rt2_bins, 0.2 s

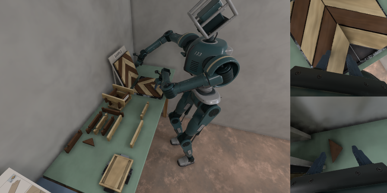R 439 -603 64, 44 -22 -87, -45 -89 0, 76. L 281 -214 51, 19 -30 -93, -96 -27 -10, 47. Base. Camera 591 816 837, -14 -76 -64, -98 19 -2

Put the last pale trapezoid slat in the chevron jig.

0 134 124 117 128 128 128 79 128 128 120 128 128 128 169 128 128 128
